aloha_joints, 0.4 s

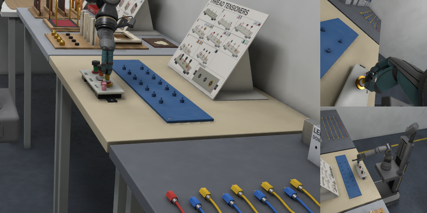R joints 125 -21 121 101 -18 78 109, 426 -69 79, 0 0 -100, -31 -95 0, 17, tips 13 22 104, 21 52 106, 4 51 105. Torso joints 438. Base. Camera 35 -1536 470, 34 89 -31, 94 -33 8
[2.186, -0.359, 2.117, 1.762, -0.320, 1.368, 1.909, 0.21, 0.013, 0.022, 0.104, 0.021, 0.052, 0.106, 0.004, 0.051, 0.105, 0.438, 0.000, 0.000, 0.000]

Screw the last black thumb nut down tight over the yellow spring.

[2.498, -0.728, 2.084, 1.373, 0.170, 1.851, 2.329, 0.03, 0.017, 0.039, 0.099, 0.018, 0.040, 0.102, 0.004, 0.045, 0.102, 0.439, 0.000, 0.000, 0.000]
